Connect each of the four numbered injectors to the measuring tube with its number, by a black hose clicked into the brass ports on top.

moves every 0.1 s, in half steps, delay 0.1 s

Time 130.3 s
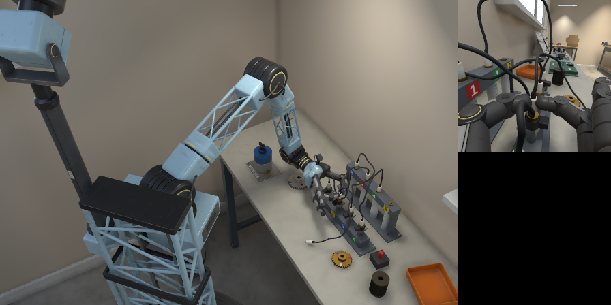C545 R580851539561509421421500439004t500484657i530603674m500511660r470594677e511735570

hold
hold
R500510500497500500500
R500514500496500499500
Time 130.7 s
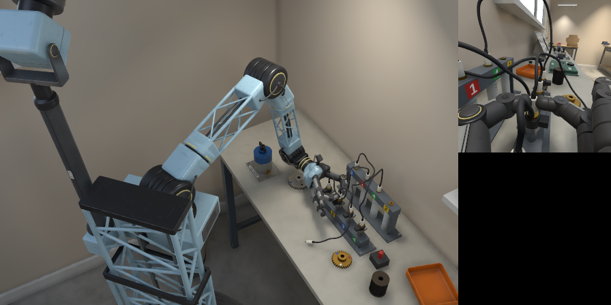C545 R580852539561509421421500439004t500484657i530603674m500511660r470594677e512735570

R500518500
R500520500
hold
hold
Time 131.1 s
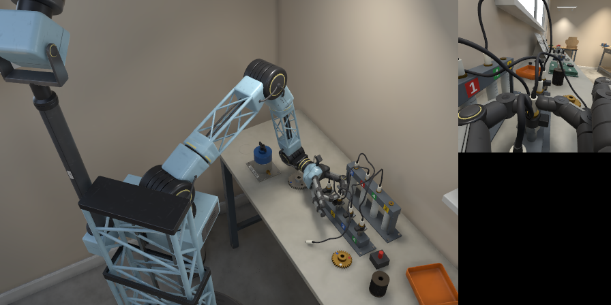C545 R580853539561507421421500439004t500484657i530603674m500511660r470594677e512737571

hold
hold
hold
R501520499497500500500
R501520499496500499500
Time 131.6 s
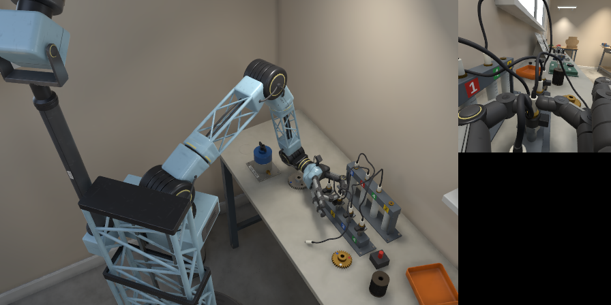C545 R580853539561508421421500439004t500484657i530603674m500511660r470594677e512737571

R501520501
hold
R500520503
R499520501
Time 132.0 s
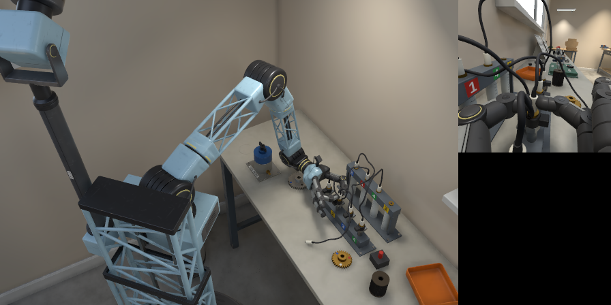C545 R580853539561506421421500439004t500484657i530603674m500511660r470594677e512739572

hold
R499518499
R500518500
hold
